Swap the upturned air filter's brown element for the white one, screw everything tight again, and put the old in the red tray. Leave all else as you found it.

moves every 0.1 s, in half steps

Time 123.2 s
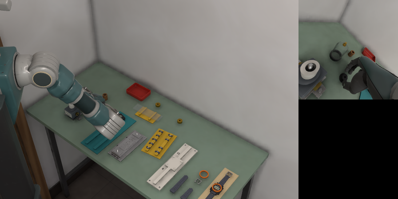C543 R426857612500600500544500590025t515528624i524568625m506568625r490540565l479539559e455783521

R497518496t500498500i500499500
R498508498500498500500
R498502498
Ri500501500
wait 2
Rt500505500i500495500m500495500
Rt500510500i500490500
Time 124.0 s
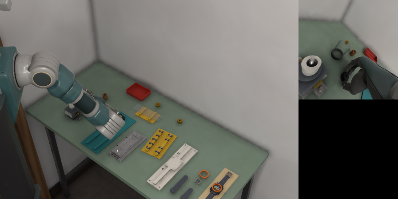C543 R426858612500600500543500590026t515526624i524567625m506567626r490540566l479539559e455783521

Rt500505500i500495500m500494500
Rt500505500i499500500m500494500
Rt501503499i499497499m500499499
Rt501508498i499494499m500498499r500500499l500500499
Rt501512496i499492498m500496497r500500497l501500497
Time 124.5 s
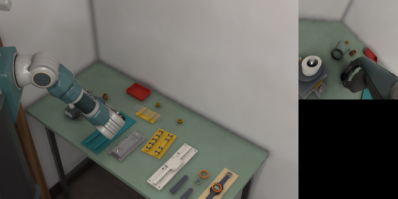C543 R426858612500600500543500590018t515530625i524563626m506562626r490540566l479539559e455783521

Rt501511497m500496498
R498498498t501511497m500495498r500500497l501500497
R498492498r500500497
R495476497500494500500r500500497l500500498
R489456498500488500500t502509498i500495499m500496499r500500497l500500498
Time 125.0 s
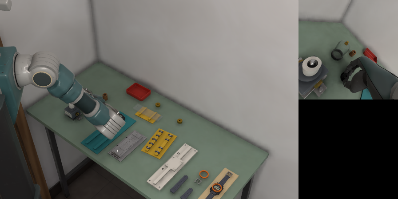C543 R426856612500600500542500591016t514531624i524562626m506562625r490540561l479539555e456782521

R479438498500472500500t501508498m500497499r500500497l500501498
R463426499500450500500r500501498l500501498
R451424499500426498500
R443432499500406500500m499496498r499501499l500501499
R447446500500396500500t502510497i498494498r499501499l500501499e573406564
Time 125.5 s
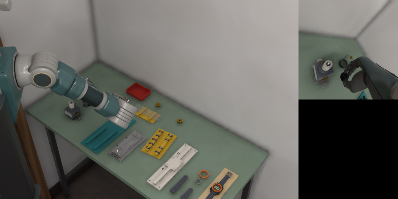C543 R416840612501600500494500600016t514531624i525562626m506562625r490541558l479541552e469770526

R455460498500396502500t502511497i498493498m500495498e560404572
R465468498500402502500m500496498r500501499l500501499
R471474499500412502500r500501499
R478478500502422502500r500501499
R482482499502424500500
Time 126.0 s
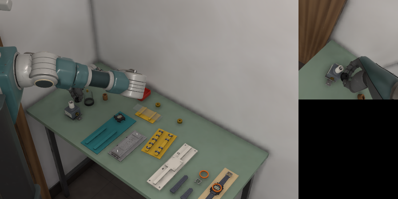C543 R408833612501600500424501565016t515531624i524562626m506562625r490542556l478542551e479751543

R482482499500422500500
R478480500500420502500
R478480500500414502500
R477480498500402500500
R475480499500390500500e443514574
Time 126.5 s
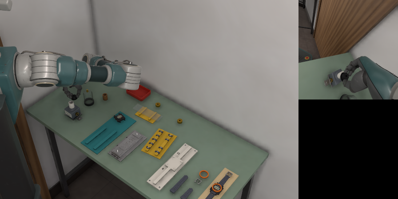C543 R404828612500600500400500498016t515531624i524562626m506562625r490542556l478542551e473752555

R475480499500384500500e432508584
R477482498500384500500e426504583
R481488497502384500500e421502580
R483492497502384498500e421494576
R489502498502384498500e421488570
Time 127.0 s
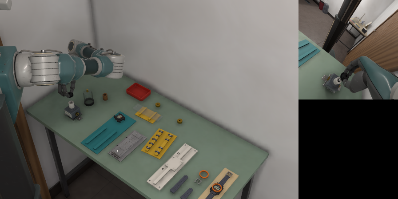C543 R399825612499600500447500415016t515531624i524562626m506562625r490542556l478542551e455752574

R493508497502384498500e426490559
R498516498502384498500e432492547
R498518498502386498500e440494538
R500518498502398498500e453492529
R498516498502414498500e467490520
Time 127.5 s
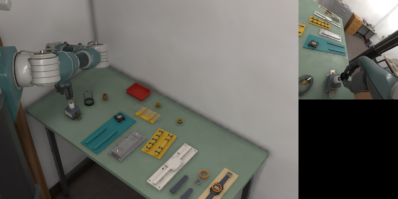C543 R398828612499600500540500408016t515531624i524562626m506562625r490542556l478542551e440750585

R500510498502440498500e481484516
R497506496500462498500t501510498m500496499r500501499e485482515
R500502498
R498502498500494500500
Rt501509497
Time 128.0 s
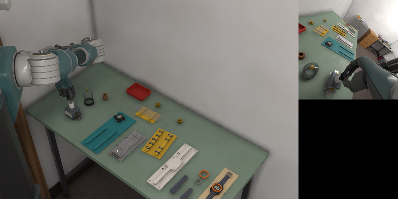C543 R398830612500600499566499425016t514531625i524562626m506562625r490543556l478542551e437747588

Rt500507498i499494498m500498499
Rr500500501
R497502496t501507498l501499501
R499508496
R499514496
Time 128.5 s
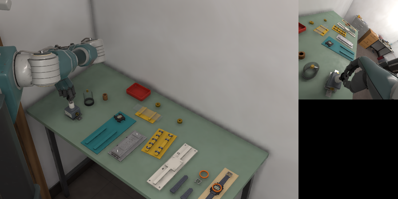C543 R398830612500600500566500425016t514531624i524562626m506562625r490543557l479541552e437747588

R500518498
R498516498
R498514498
R498510498
R497508496
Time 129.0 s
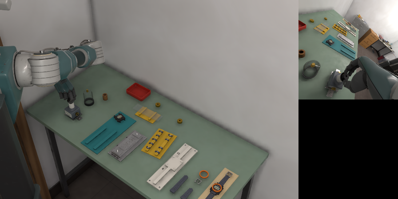C543 R398834612500600499566500425016t514531624i524562626m506562625r490543557l479541552e436749587

hold
hold
hold
R498500500498500498500
R498502500495500497500
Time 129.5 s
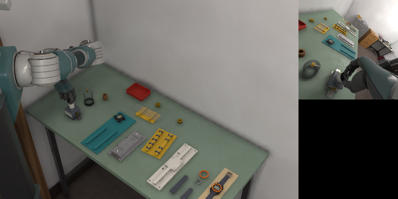C543 R398835612501600498566499425016t514531624i524562626m506562625r490543557l479541552e435749587

R498504500495500495500
R498506498495504495500
R498504500495524497500
R498500500498548498500
R498500500500578500500t503507499m500497499
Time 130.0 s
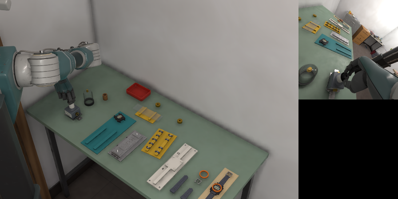C543 R398836612502600494548494413016t513531624i524562626m506563625r490543557l479541552e432751587

R498500502500602500500e529512482
R500500502500616500500t503508498m500496498
R500500502500620500500t503509498i499493498
R502500502500620500500i499492498m500495498r500500499l500501499e575512453
R502500502500618502500
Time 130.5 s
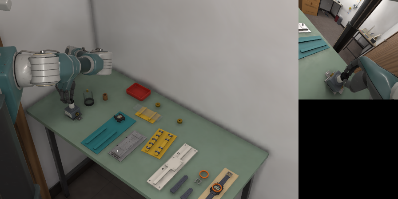C543 R398836613497600495453494412015t514532624i525563626m506563625r490543556l478542551e445755580

R504500499500618502500
R504500499500620500500e593500421
R504500497500620500500
R502500498500616500500
R501500496502602502500e565480433
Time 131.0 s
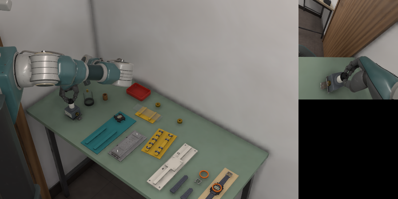C543 R399836614495600499400495494015t515532624i525562626m506562625r490543556l478542551e466755561

R501502496502588500500
R501502496502578500500
R499502494500570500500
R499502494500562500500e518504466
R497502493500558500500e509530451
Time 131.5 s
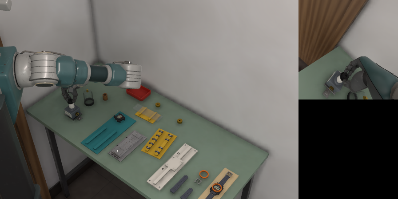C543 R400836613496600503416495553015t515532625i525562626m506562625r490543556l478542551e475750552

R497502493500558500500e501548441
R495502493502564500500e489560433
R495502493502572500500e476572427
R497502494502578500500e460582428
R495502495500592500500
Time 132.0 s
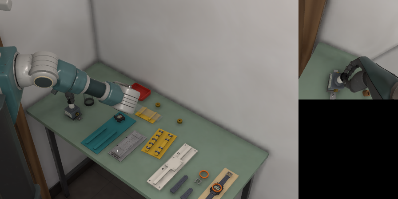C543 R400836613497600505454495589015t514531625i525562626m506562625r490543556l478542551e471766536

R497502494500608498500
R497502494500618498500e383606449
R495502495500620498500
R495502497500620498500
R495502497500620498500e345562509
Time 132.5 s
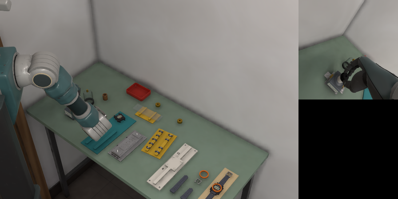C543 R399836612503600504556495583015t514531625i524561626m506561625r490543556l478542551e442790526

R493502497500620498500
R493502497500620498500t503511497m500497499e356524543
R493502497498602498500
R494502499498578498500t504509498i498495498
R496502499498546498500t502504499i499498499m500499499
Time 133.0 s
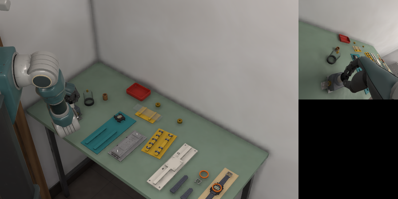C543 R399836612505600500599495512015t513531624i524561626m506562625r490543556l478542551e411795534

Rt500499500i501500500m500500499
Rt500498500i501501500m500501500
Rt501498500i500502500m500502500
Rt501497500i500503500m500503500
Rt501495500i500504500m500504500
Rm500502500
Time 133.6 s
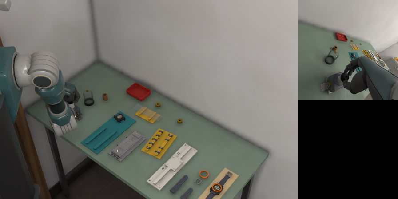C543 R399837612505600500600495508022t513528624i525565626m506565625r490543556l478542551e408795536

R496500499500498500500t501495501
R498498498501482504500t502496501i499503500m500502500r500500503l501498502
R500496500500458510500t502498500r500499504l500499503
R504496499500428508500t501501500r500498507l500498506
R504498499499404504500t500502500r500499504l500499503e613492463
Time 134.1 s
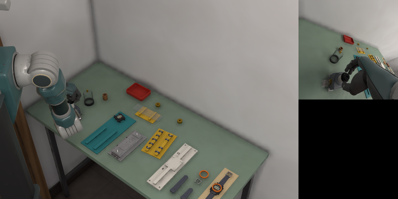C543 R399836612501600500594499534030t515523625i524569626m506568625r490541561l478540555e416796531

R502500498500388500500t500502500r500501503
R500498500500384500500r500500502l500500502
R498498500502384502500e642448488
R496498503502384502500
R498498500502384500500r500499501l501500502
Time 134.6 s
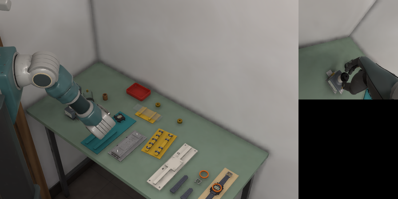C543 R399837612500600500525500597029t515525625i524569626m506568625r490541564l478540558e449786526

R496498501500384500500r500499501
R496498501500388502500r500500501
R496498503500394502500
R498496502500404502500
R498496502500416502500e537416579
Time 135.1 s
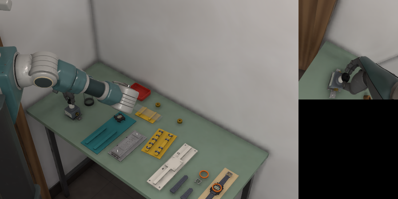C543 R399837613501600499436501577029t515525625i524569626m506568625r490540566l479540560e471765540

R500496502500424502500
R500498502500426500500
R498498502500422500500
R496498501500420502500
R494496499500412502500
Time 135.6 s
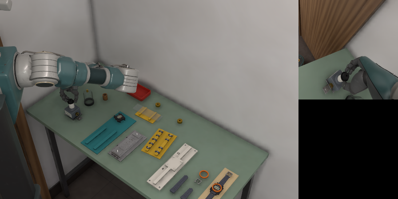C543 R399837613501600500402501522029t515525625i524569626m506568625r490541566l479540560e470756554

R494496499502400502500
R494496499502388500500i500499500
R495498497500384500500
R495498497500384498500e421498578
R497500496500384498500
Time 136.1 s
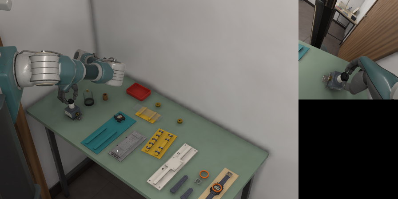C543 R398837613499600500424499435028t515525625i524568626m506568625r490541566l479540560e455758570

R497498496502384498500
R497500494502382498500e428482558
R499498496502394498500
R500498498502416498500
R499500496500446498500
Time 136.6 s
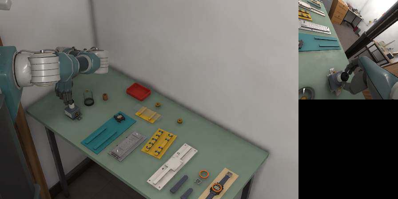C543 R398836613499600500499500400028t515525625i524568626m506568625r490541566l479540560e440755582

hold
hold
hold
Rt500506500i500494500m500495501
Rm500490501
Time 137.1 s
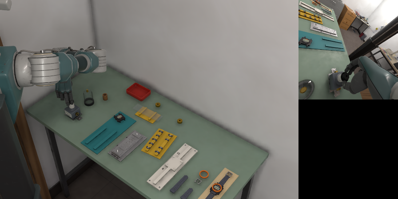C543 R398836613500600499516499401022t515528625i524565626m506565626r490541566l479540560e439755583

Rt500506500i500494500m500495500
Rt500506499i500494499
Rt500505499i499497499m500496498
Rt501509497i499495498m500493497r500500498l500500498
R500500498502510500500t501510497m500492497r500500497
R500500498502532500500t501511497i499493498m500491497l500500497
R500500498500562500500t501512497r500500497e528504485
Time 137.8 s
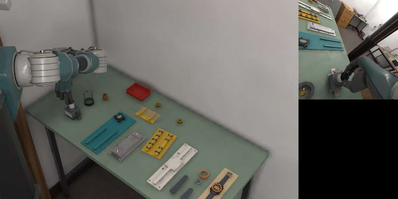C543 R398836613500600500507500400016t515531624i524562625m507563626r490540563l479540557e440755582

R500500500500590500500t502513496i499493498m499490496r500500497l500500498
R500500502500608500500t502515495l500500498
R500500502500616500500t502516495i499493498m499490496r499501498l500501498
R500500500500616500500e576506437
R502502500500616500500t502518494i498491497m499488495r500501498l500501498
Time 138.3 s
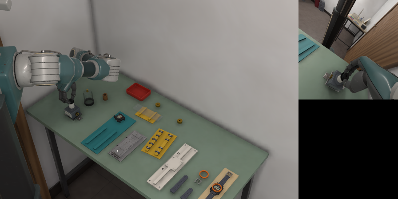C543 R398836613500600499427500431015t515531624i524561625m506562626r490541560l478541554e454757571

R502502500500616500500
R502502498502618500500t503520493i498490497m500488495r500501498l500501498e574488427
R502500498502610500500
R502502498500596500500
R501502496500584500500r500501498l500500499
